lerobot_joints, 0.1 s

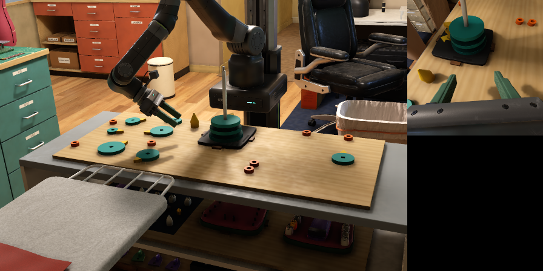R joints 19 61 62 39 92 41, 567 -78 92, -23 74 -63, 95 30 2, 70. Torso joints 498. Base. Camera 1922 642 662, -84 -38 -38, -40 92 -5
{"j1.pos": 18.8, "j2.pos": 61.4, "j3.pos": 61.9, "j4.pos": 39.1, "j5.pos": 91.8, "j6.pos": 41.3, "grip.pos": 63, "t1.pos": 498.2, "forward.pos": 0.0, "left.pos": 0.0, "turn_left.pos": 0.0}

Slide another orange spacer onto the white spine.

{"j1.pos": 22.9, "j2.pos": 66.1, "j3.pos": 53.3, "j4.pos": 39.6, "j5.pos": 94.6, "j6.pos": 44.7, "grip.pos": 40, "t1.pos": 498.2, "forward.pos": 0.0, "left.pos": 0.0, "turn_left.pos": 0.0}
